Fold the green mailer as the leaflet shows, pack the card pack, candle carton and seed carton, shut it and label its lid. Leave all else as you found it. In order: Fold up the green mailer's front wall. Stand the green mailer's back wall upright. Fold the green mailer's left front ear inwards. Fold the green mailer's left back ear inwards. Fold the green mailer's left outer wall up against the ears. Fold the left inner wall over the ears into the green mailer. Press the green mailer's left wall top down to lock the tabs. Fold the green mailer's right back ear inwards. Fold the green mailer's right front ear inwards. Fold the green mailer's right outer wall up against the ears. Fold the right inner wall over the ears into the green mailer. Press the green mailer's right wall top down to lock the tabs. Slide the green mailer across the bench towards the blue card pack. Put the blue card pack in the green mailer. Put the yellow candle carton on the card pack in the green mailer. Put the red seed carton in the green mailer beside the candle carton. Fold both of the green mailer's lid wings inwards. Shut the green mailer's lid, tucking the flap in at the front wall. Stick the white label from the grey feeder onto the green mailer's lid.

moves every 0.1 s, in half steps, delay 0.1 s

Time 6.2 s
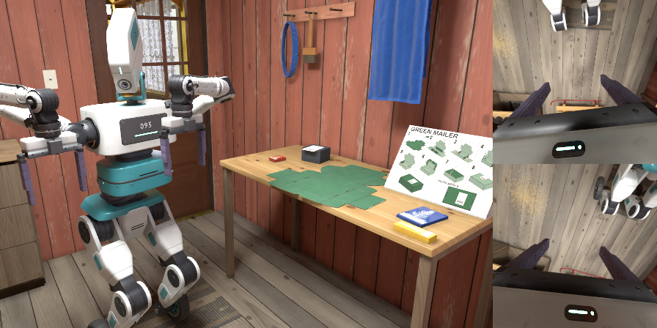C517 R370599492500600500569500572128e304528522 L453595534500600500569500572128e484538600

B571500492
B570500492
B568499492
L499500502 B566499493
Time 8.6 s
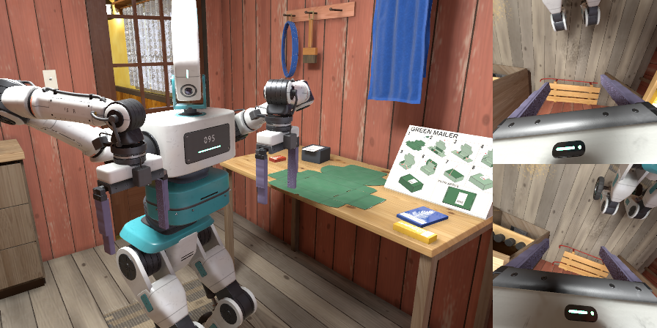C517 R443599433500600500560500580128e374528455 L521595485500600500560500580128e540538559

B500500564
B499500568
L499500502 B500500572
B500500575
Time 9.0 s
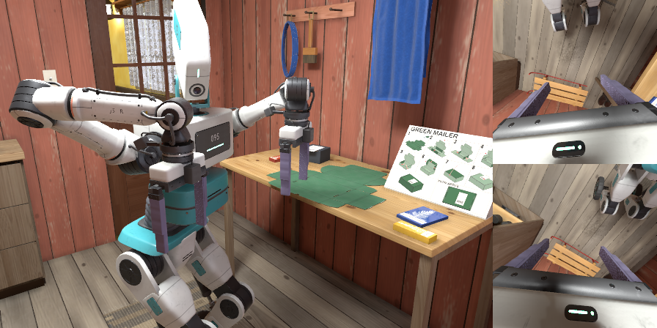C517 R468599436500600500543500590128e397528444 L534595502500600500543500590128e538538579

R503500499 L502500501 B500500578
B500500580
B500500582
B500500583
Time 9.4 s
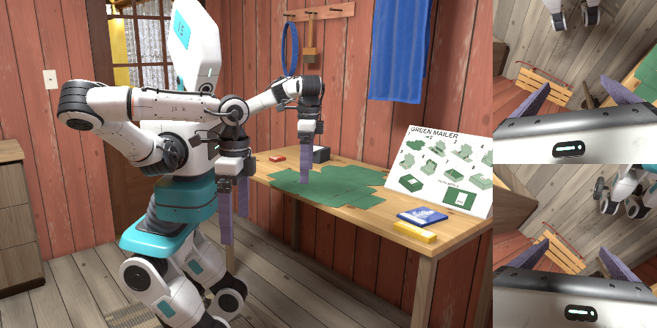C517 R497599446500600500520500598128e427527437 L545595526500600500520500598128e531538603

B500500583
B500500583
B500500583
B500500581
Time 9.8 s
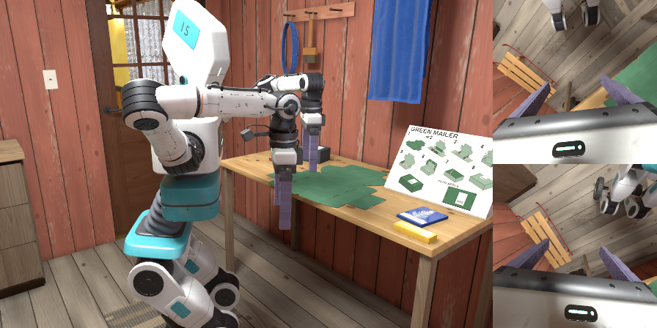C517 R524599464500600500494500600128e459527437 L550595554500600500495500600128e517538624

B500500579
B500500576
B500500573
B500500569
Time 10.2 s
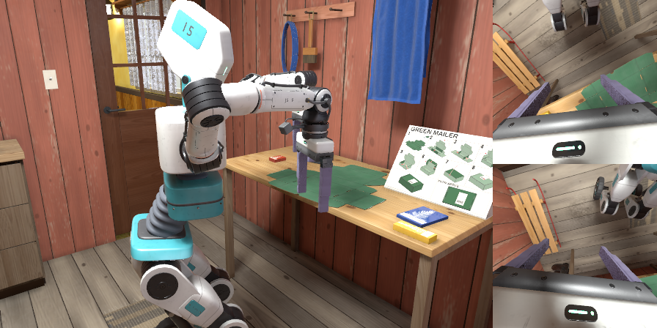C517 R545599487500600500471500596128e487527445 L548595580500600500471500596128e500538640

B500500565
B500500560
B500500555
R498500499 B500500550
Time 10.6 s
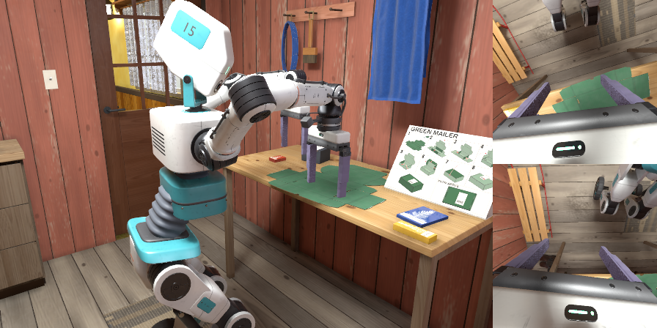C517 R557599508500600500453500588128e507527456 L542595601500600500453500588128e484538650

L501500498 B500500544
B500500537
R501500498 B500500530
B500500524
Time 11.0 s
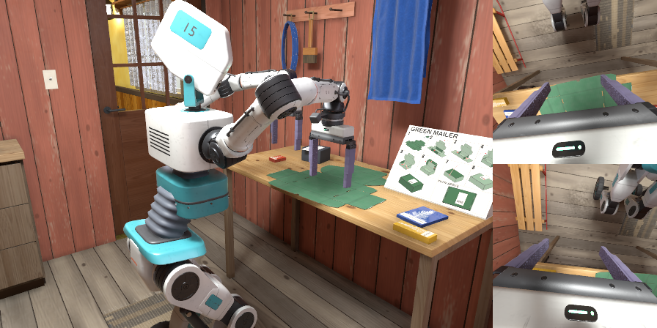C517 R562599524500600500442500582128e519528464 L536595613500600500442500582128e473538654

B500500517
R501500498 L501500498 B500500510
hold
hold
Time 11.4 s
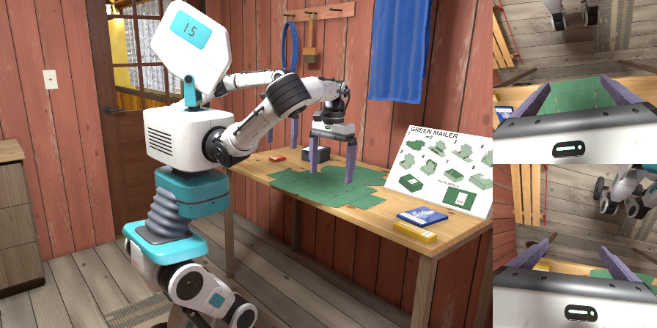C517 R564599529500600500438500579128e522528466 L534595618500600500439500579128e470538655

hold
hold
R519532519511498491460 L511522510504518487460
R538564540523496482460 L524542518507538473460
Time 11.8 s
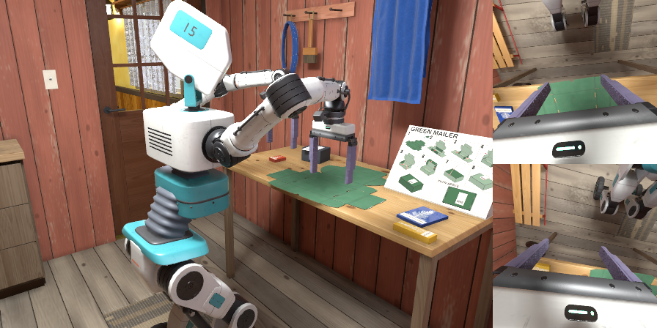C517 R564600529501600501438500579128e522530465 L534595618501600500440501580128e469538657

R547574562531492476460 L531548521510550463460
R551568582537488472500 L536540520510554455500
R552552605542482467460 L541526516512558449464
R551534622546478462466 L545510510515560446500e450524555
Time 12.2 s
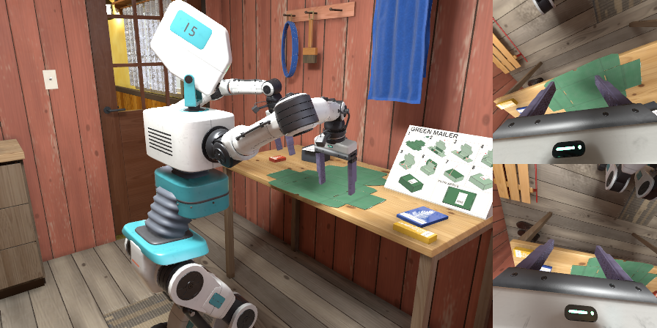C517 R574615544518595526432493573083e529544461 L541605622532595502476506597079e460545670

R550512630548474457500 L547490503519560443500
R545488633547472452500 L545470498519558441500
R539468624541470450500 L540454494522554440500
R539454612536472449500 L535440490524552440500
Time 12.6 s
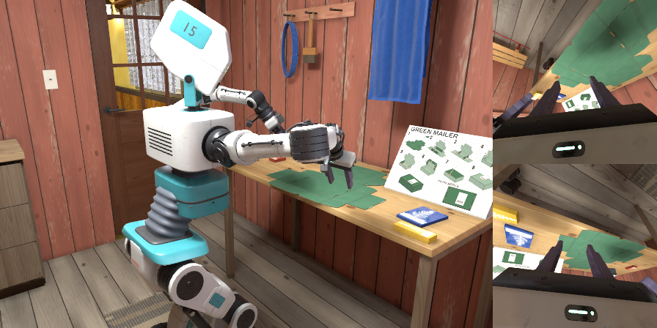C517 R584617572535572560417495555060e537564461 L551601623568573492521492597075e449551680

R540444603531472443500e527656528 L525430487528552440500e450528532
R540436597527472437500 L515424486531550438500e448526529
R532434588520470431500 L503426484534548440500e452524524
R529438579515472427500 L495434482538546443500
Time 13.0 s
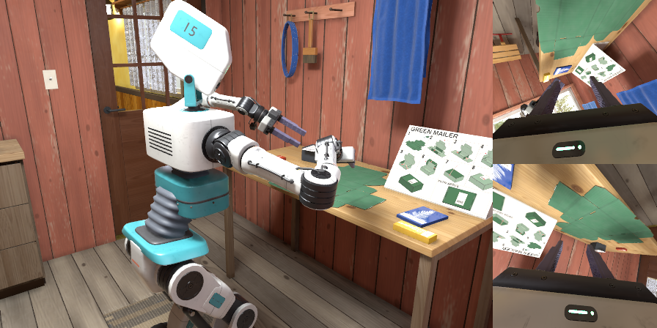C517 R592604594543539581410523537060e542592469 L556586620588541474544456578075e438556686

R524444569510472425500 L485448480542544449500
R516454562504474423500 L478462484545542454500
R507466555499476426500 L475478486545536460500
R501480549493476432500 L477496488543532466500
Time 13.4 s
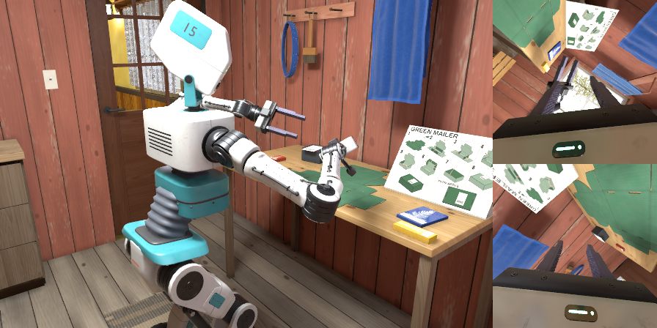C517 R596594609538511592429567521060e547598477 L552576616587520455540419542075e431555689

R496490543491478438500 L475508492538528473500
R495498534492482447500 L478514495534524480500
R493504529492484455500 L480520496531520483500
R493508527489486456500 L482522498530518485500
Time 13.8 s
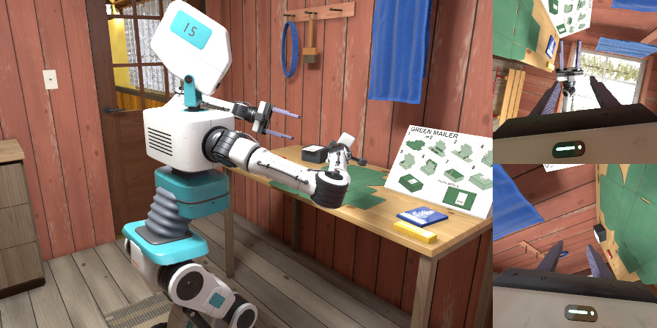C517 R594592618526502597462592508060e553586482 L547577614580518443528404509075e428551688

R488518532485482451500e522458528 L480534502537520485500
R475534544480474439500e527458545 L475554506550526481500
R469550551473466428500e529456558 L470572513559530481500
R465562550470464425500e529452564 L470584522563530483500
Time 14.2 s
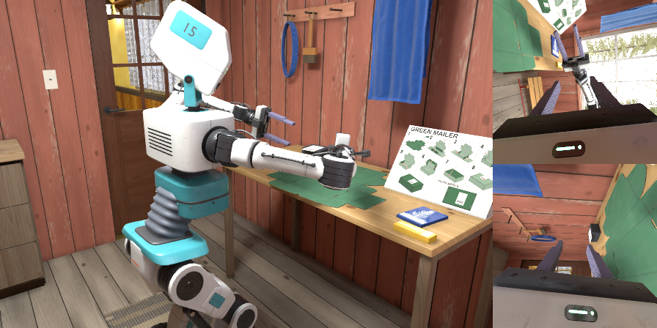C517 R591597626511506599504600493060e559577491 L542587615573527437513404474075e427546687

R464576545467462428500e524450569 L472594529566528486500
R468582540464462431500 L476600536565528488500
R472584535463462433500 L477600543567528488500
R476586528462462437500 L477602551566528490500
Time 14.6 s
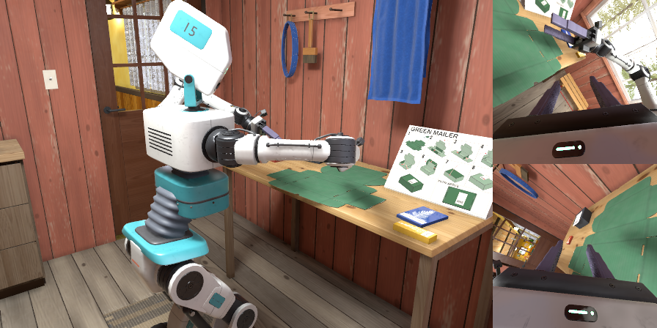C517 R583613636492530595559578480060e564567507 L536608622563550441492428431075e430541684

R482582522460464441500 L480596555566528492500
R491576516460466443500 L483590558566526492500
R496560511465472453500 L488574551558524491500
R502536507476482469500 L493548534542518495500
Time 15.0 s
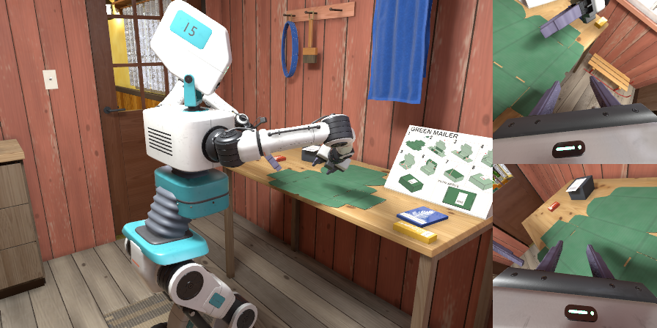C517 R580631640488560579591538484060e563556526 L532628634557571459471470409075e437535679

R503522503483488480500 L497530522528512497500e521484480
R502518501487492483500 L496524518524508497500e514494490
R501516503489492484500e494490523 L496524518522508497500e509502497
R501514503489490484500e495496522 L499522516522510497500e511504499
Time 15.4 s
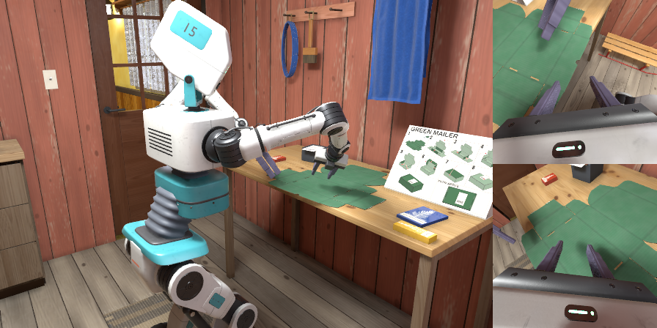C517 R580635641492571570597521489060e561552533 L531635639556577470462492408075e440533676

R504516501488492486500e494494523 L501520517522512497500e509504497
R503512503488492486500e491488527 L499518515522512497500e509502497
R506510502488492486500e491488527 L499518515523510495500e509504499
R506508502489492484500e490488524 L502516513521510494500
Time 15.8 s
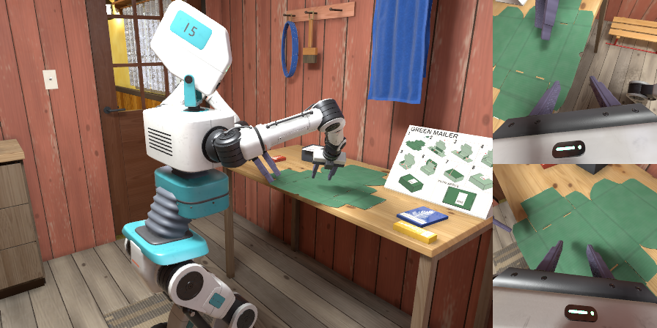C517 R581639641496578563599509495060e559550538 L531640642556580478454508412075e442534676

R506508502489494484500e491490522 L502516513523512495500
R504506501492496491500e495494515 L504518514532518492500e483560539
L510516516542524486500e478582548
L513510513544524483500e483580539
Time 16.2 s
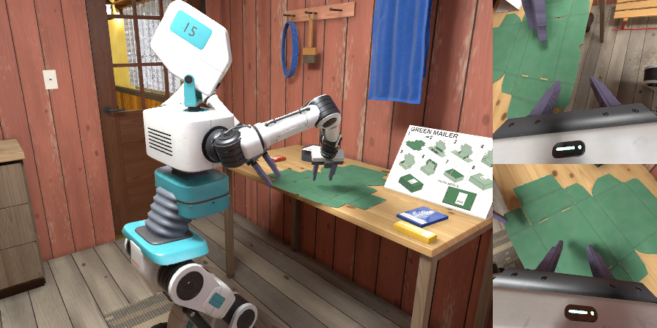C517 R582640642501582558600500498060e558549541 L531644645558580489445529422075e439546683

L514502502540524481500e489568526
L513494494535522482500e494562517
L512490489530520485500e493556515
L509492492518512489500e495536509
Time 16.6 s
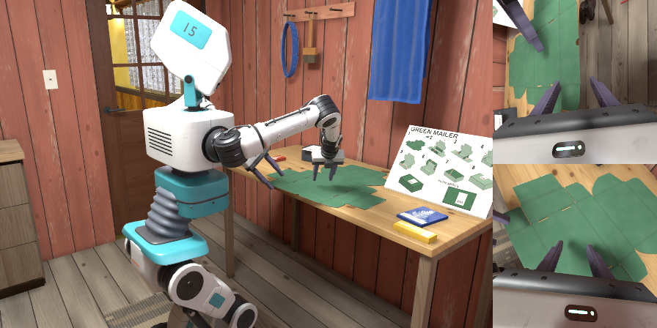C517 R582640642501582558600500498060e558549541 L534644645568574501439557445075e438559687

L503498497e499514502
L501500498e500504500
L501500498500500500500
L498500499
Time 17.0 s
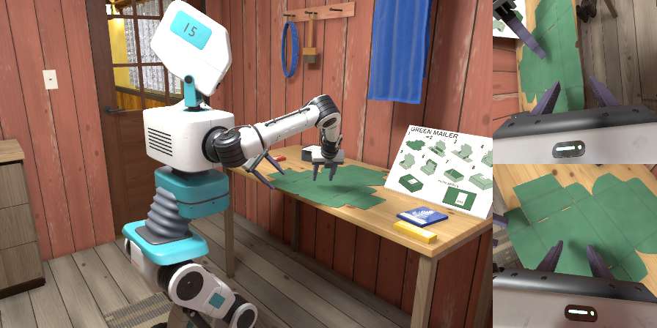C517 R582640642501582558600500498060e558549541 L535643644570571502439562450075e438561688

hold
R498504499 L502502501
R491524495e506512496 L516514501
R486546491e511528493 L533530502
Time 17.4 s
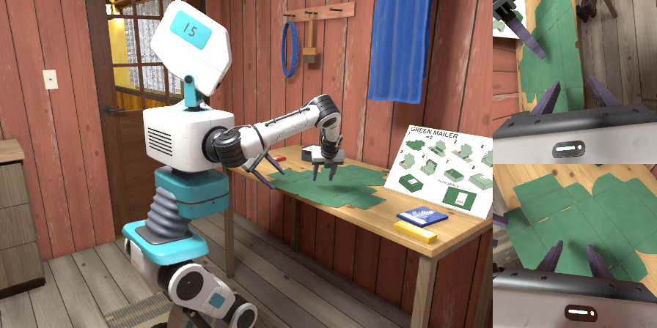C517 R582641642501582558600500498060e558550541 L535643644570571502439562450075e439562687

R490552492e511534493 L541538505
R497544497e509536497 L542536505
R500524500e507526498 L540522507
R500518500e503516503 L534508511
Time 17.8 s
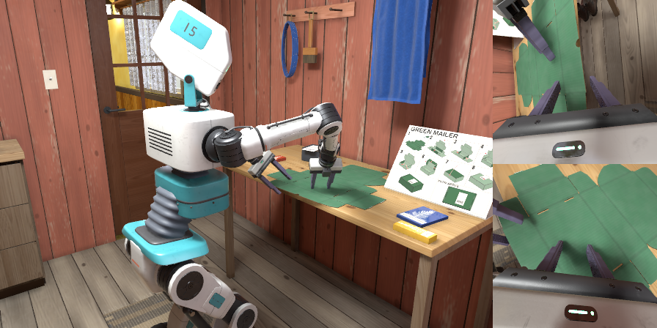C517 R580649640501581558600500498060e560556539 L544651645570571502439561450075e446566685

Re501508504 L522488511
L512468508
L512458508
L516458509
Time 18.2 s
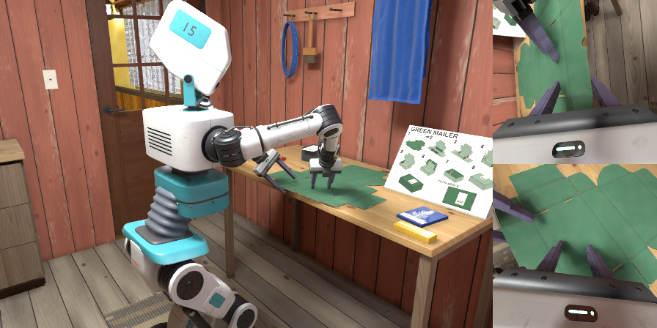C517 R581649641501581559600500498060e560556540 L548647647570572502439561450076e447562684

R497518497 L519460513
L522460516
R493518496496498501500 L517474512
hold
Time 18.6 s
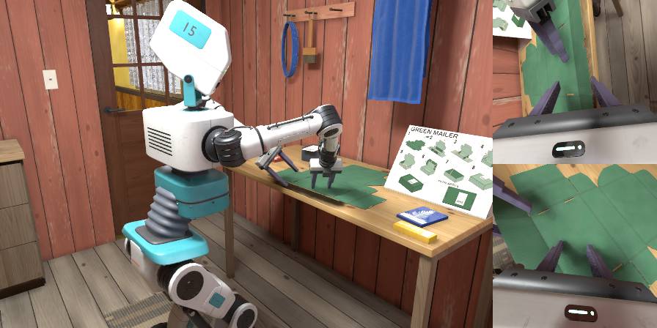C517 R581649641502581559600500497060e560556540 L550640649569572502438561451076e447556683

hold
hold
L502502501501500498460
L497510497501500498460
